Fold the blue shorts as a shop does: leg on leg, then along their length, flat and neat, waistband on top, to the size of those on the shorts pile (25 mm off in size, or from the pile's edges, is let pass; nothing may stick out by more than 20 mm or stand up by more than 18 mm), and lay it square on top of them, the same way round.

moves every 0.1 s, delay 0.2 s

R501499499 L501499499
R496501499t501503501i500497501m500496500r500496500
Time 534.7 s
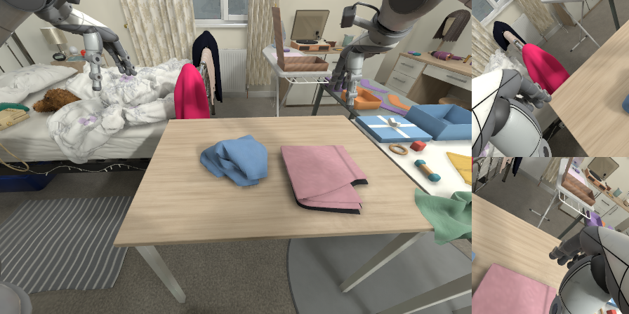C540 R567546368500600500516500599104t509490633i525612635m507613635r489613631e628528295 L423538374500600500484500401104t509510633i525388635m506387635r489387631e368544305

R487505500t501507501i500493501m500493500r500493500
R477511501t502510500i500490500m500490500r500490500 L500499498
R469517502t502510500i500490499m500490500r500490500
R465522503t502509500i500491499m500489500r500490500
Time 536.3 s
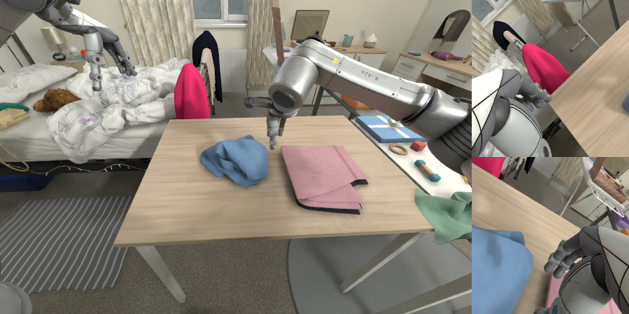C540 R528586373500600499516500599051t513517634i525585635m506585635r489586631e605545314 L423538374500600500484500401104t509510633i525388635m506387635r489387631e368544305

R498527500
R500516500
R500506499
R500500499
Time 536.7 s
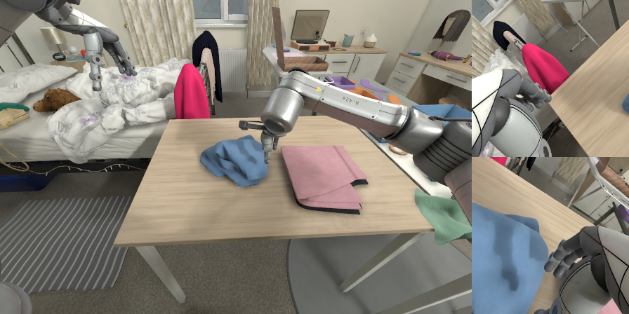C540 R526600373500600499516501599053t513516634i525585635m506586635r489586631e604553315 L423538374500600500484500401104t509510633i525388635m506387635r489387631e368544305

hold
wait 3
R502498498
hold
hold
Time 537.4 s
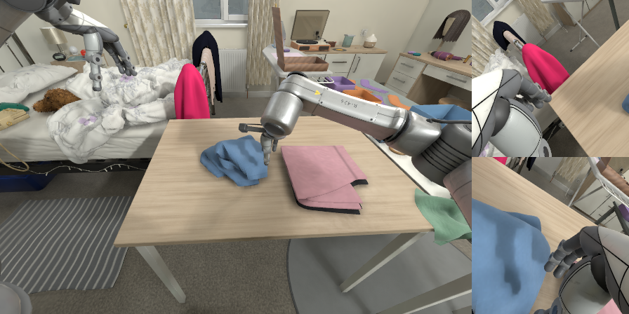C540 R526601374500600500516500599053t513516634i525585635m506586635r489586631e604554315 L423538374500600500484500401104t509510633i525388635m506387635r489387631e368544305

hold
R501504499
R501509498
R501516498
R500520497
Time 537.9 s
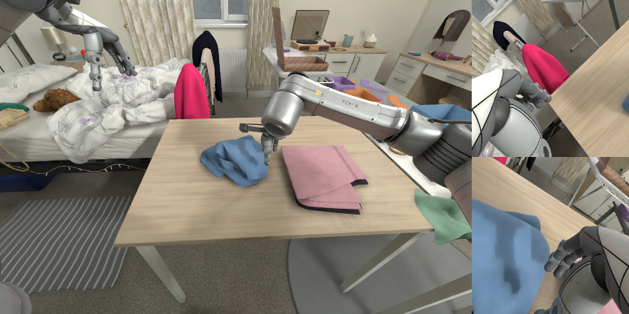C540 R526602373500600500516500599053t513516634i525585635m506586635r489586631e604554315 L423538374500600500484500401104t509510633i525388635m506387635r489387631e368544305

R501523497
R501522497
R501518498e499514499
R501513498e499513499
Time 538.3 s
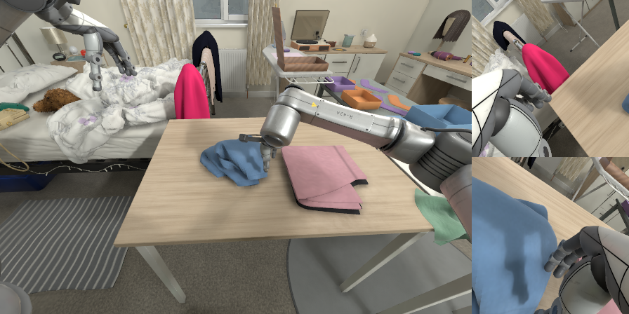C540 R526610373500600500516500599053t513516634i525585635m506586635r489586631e604559315 L423538374500600500484500401104t509510633i525388635m506387635r489387631e368544305

R501511498
R501511498
R500509499
R500507500i500501501
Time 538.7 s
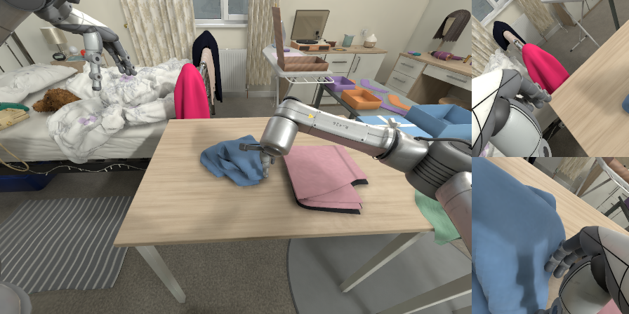C540 R526616372500600500516500599053t513516634i525585635m506586635r489586631e604563314 L423538374500600500484500401104t509510633i525388635m506387635r489387631e368544305

R500505499
R501503499
hold
hold
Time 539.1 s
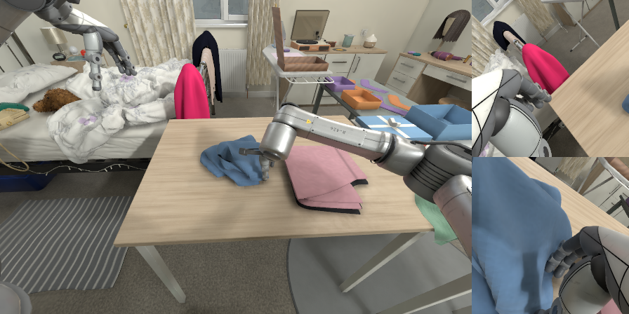C540 R526619373500600500516500599053t513516634i525585636m506586635r489586631e604565314 L423538374500600500484500401104t509510633i525388635m506387635r489387631e368544305

Rt501504500i500496500m500497500r500496500
Rt501505500i500495500m500495500r500495500
Ri500494500m500495500r500495500
Rt501504500i500494500m500495500r500495500
Rt501504500i500494500m500495500r500495500
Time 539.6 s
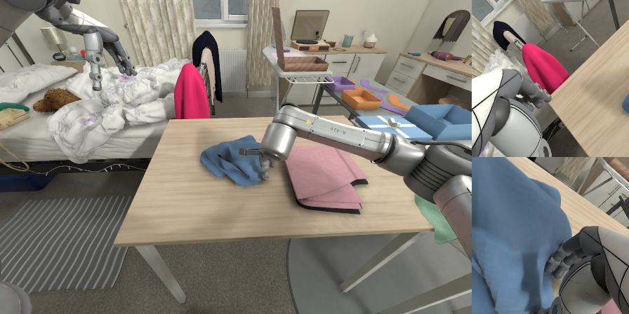C540 R526619373500600501516499599048t513519634i525583636m506584635r489583631e604565314 L423538374500600500484500401104t509510633i525388635m506387635r489387631e368544305

Ri500494500m500495500r500495500
Rt501504500i500493500m500495500r500495500
Rt501504500i500493499m500495500r500495500
Ri500497499m500495500r500495500
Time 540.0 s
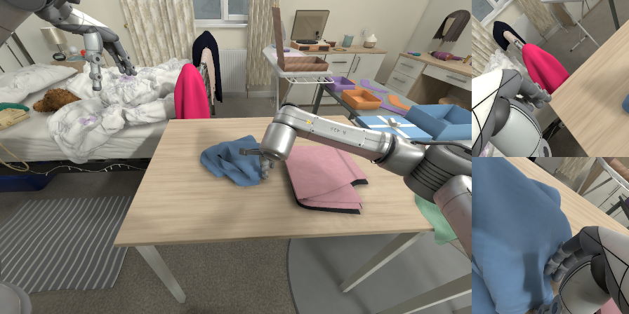C540 R526619373500600501516499599039t514523634i525580636m506578635r489577631e604565314 L423538374500600500484500401104t509510633i525388635m506387635r489387631e368544305

Rt501504500m500495500r500495500
Rt501504500m500495500r500495500
Rt501504500i500501500m500495500r500495500
R501502498t501504500m500495500r500495500
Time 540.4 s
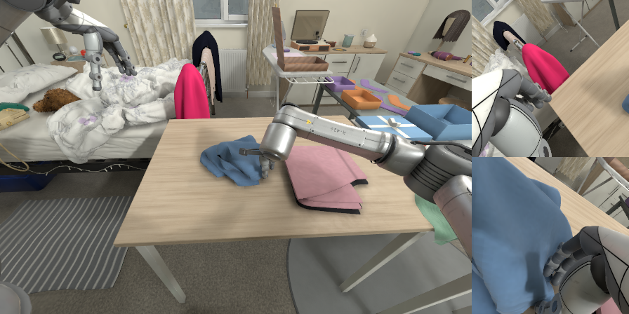C540 R526619373500600501516499599031t515527634i525577635m506571635r489570631e604565314 L423538374500600500484500401104t509510633i525388635m506387635r489387631e368544305

Rt501504500m500495500r500495500
Rt501504500i500501500m500495500r500495500
Rt501505500m500495500r500495500
Rt501505500m500495500r500495500
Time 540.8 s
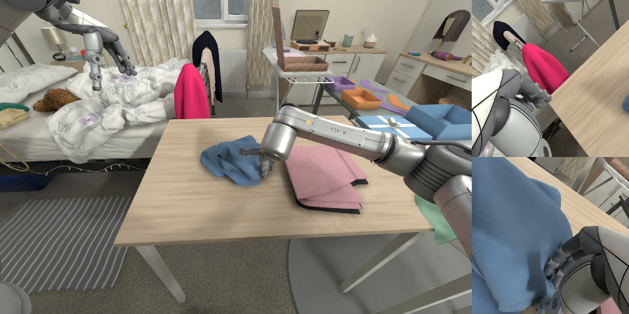C540 R526620373500600501516500599024t515531634i525578635m506565635r489564631e604565314 L423538374500600500484500401104t509510633i525388635m506387635r489387631e368544305

Rt501505500i500501501m500495500r500494500
Rt501505500m500494500r500494500
Rt501505500m500494500r500494500
Rt501506500m500493499
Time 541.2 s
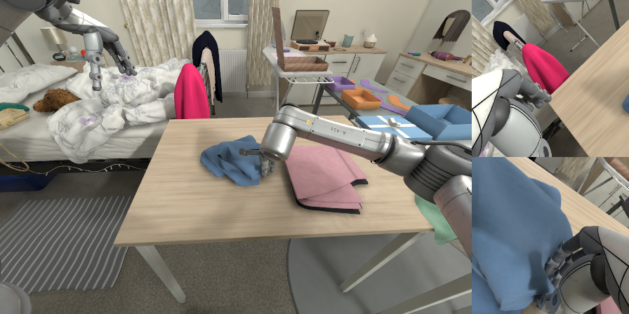C540 R526620373500600500516500599017t516536635i525578635m506559636r489557632e604565314 L423538374500600500484500401104t509510633i525388635m506387635r489387631e368544305

Rt501507500
Rt501508499
Rt501510497i500496499m500495497r500507500
Rt503524491i499487497m499490495
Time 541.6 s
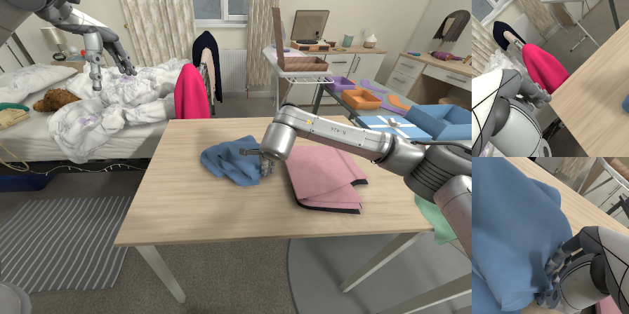C540 R526619373500600500516500599012t516539636i525578635m507555637r489552632e604565314 L423538374500600500484500401104t509510633i525388635m506387635r489387631e368544305

Rt505535483i498480495m499486493r500505500
Rt505537481i498481495m499484492
R500502498500500500500t504534482m498484492
Rt504533482
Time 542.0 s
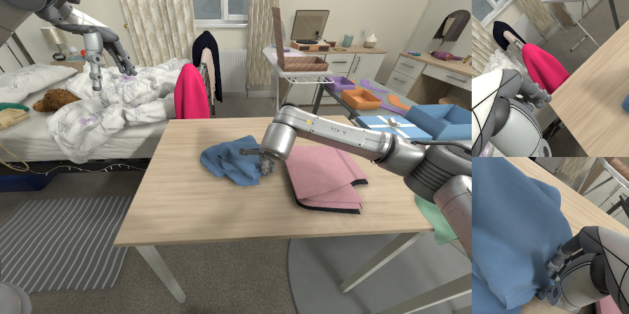C540 R527620373500600500516500599001t518545634i524569634m507556637r489558632e604565314 L423538374500600500484500401104t509510633i525388635m506387635r489387631e368544305

Rt503529483
Rt503529484r500499500
Rt503529484
Rt503529484
Rt503529484
Rt503529484
Rt503529484i499488496
Rt503529484
Rt503529484
Rt503529484
Rt503529484
Rt503529484
Rt503529484
Rt503529484
Rt503529484
Rt503529484
Rt503529484
Rt503529484
Rt503529484
Rt503529484
Rt503529484
R501497499t503529484
R501489500t503529484
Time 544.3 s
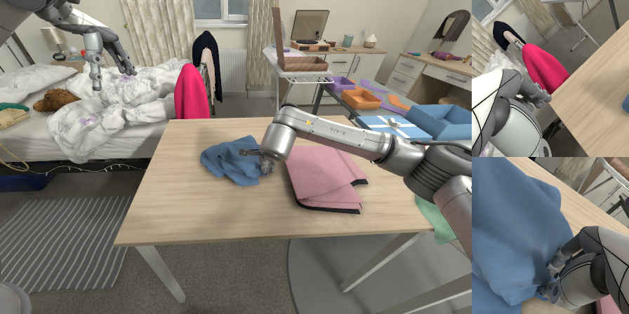C540 R526620373500600500516500599000t519550632i524567633m505556637r489557632e604565314 L423538374500600500484500401104t509510633i525388635m506387635r489387631e368544305

R500478500501500500500t503529484
R500467501502499500500t503529484
R501461501504497500500t503529484
R502460501505496499500t503529484
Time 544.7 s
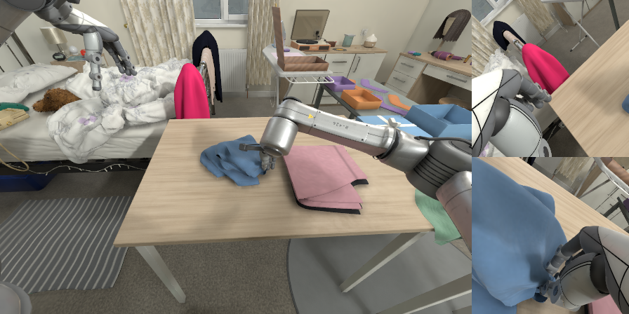C540 R526614373500600501516499599000t519551632i524567634m505556637r489557632e604562314 L423538374500600500484500401104t509510633i525388635m506387635r489387631e368544305

R501460501505496499500t503529484e504484499
R500460503506496500500t503528484e503484499
R500461503506497500500t503528484
R500462502506496500500t503528484
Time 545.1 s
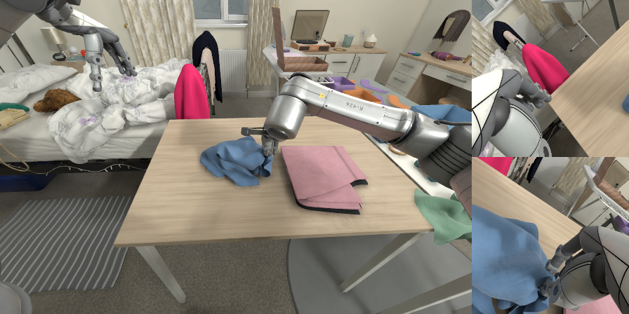C540 R527598374501600508510492599000t519551632i524567634m505556638r489557632e606555314 L423539374500600500484500401104t509510633i525388635m506387635r489387631e368545305

R500460502506496500500t503528484
R501461503506496499500t503528484
R500461503506496499500t503528484
R499461504506496500500t503528484
